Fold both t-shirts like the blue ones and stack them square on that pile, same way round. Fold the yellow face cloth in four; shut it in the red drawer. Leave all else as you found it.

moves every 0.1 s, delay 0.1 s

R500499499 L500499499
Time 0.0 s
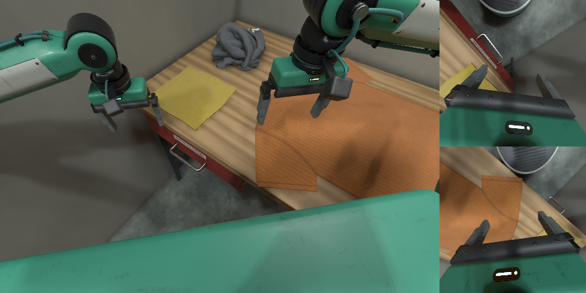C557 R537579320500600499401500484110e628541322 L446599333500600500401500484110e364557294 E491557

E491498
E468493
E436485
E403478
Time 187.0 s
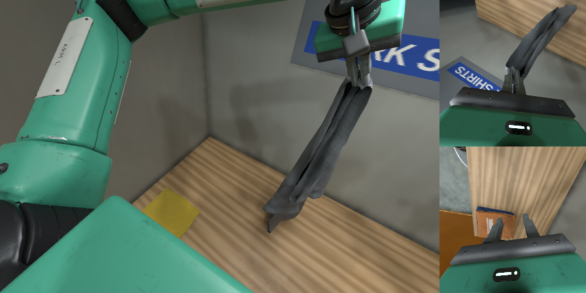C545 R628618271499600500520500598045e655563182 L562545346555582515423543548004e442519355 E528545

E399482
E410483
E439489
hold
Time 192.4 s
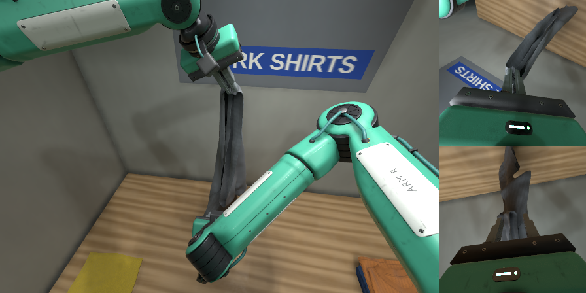C540 R501637330509567574401500512045e567558331 L508547360544582537410543511004e396520317 E503540

hold
R501499498
R502499498
hold
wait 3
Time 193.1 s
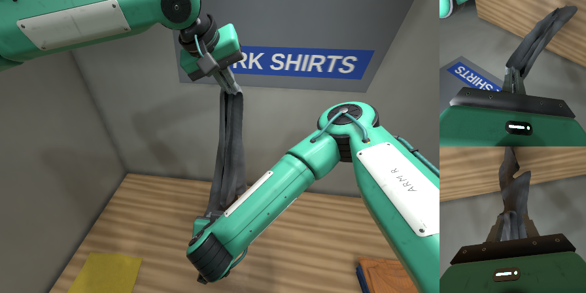C540 R502637330509567574401500512045e567558331 L508547360544582537410543511004e396520317 E503540

R501500501
R501500504
R502501509
R503502513501500500500
R503504515
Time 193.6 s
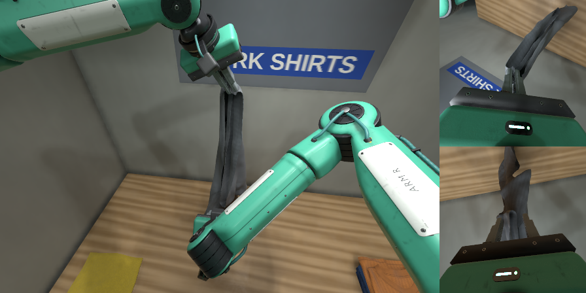C540 R502638333509567574401500512045e569558331 L508547360544582537410543511004e396520317 E503540

R503505516
R503506516
R502507515
R502509514
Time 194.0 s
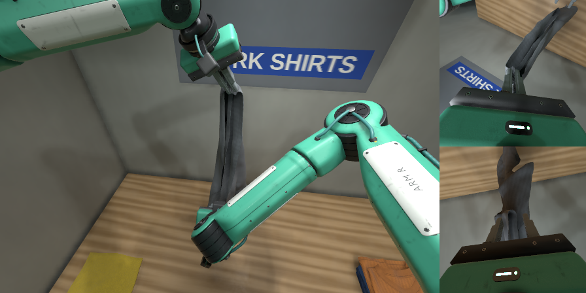C540 R503640340509567574401500512045e571557330 L508547360544582537410543511004e396520317 E503540

R503510513
R503511512
R502511510
R501508506
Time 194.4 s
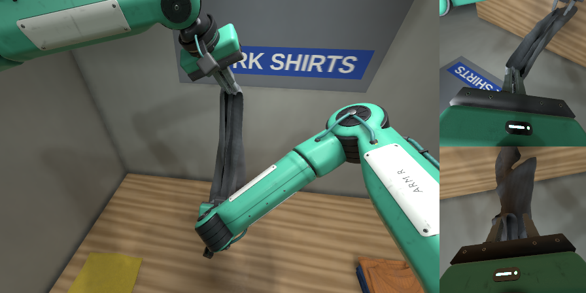C540 R504646347509567574401500512045e572560330 L508547360544582537410543511004e396520317 E503540

R501504503
R501501500
R501500499
hold
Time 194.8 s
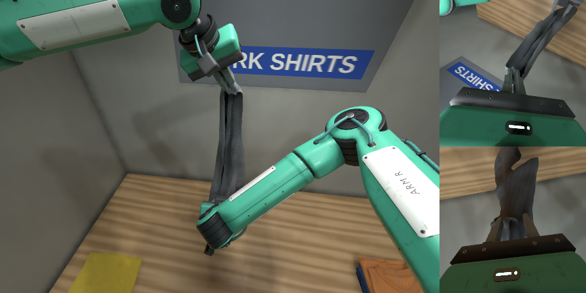C540 R504648348509567574401500512045e573561330 L508547360544582537410543511004e396520317 E503540

hold
hold
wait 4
R500499499500500499490
R500499499500500499490
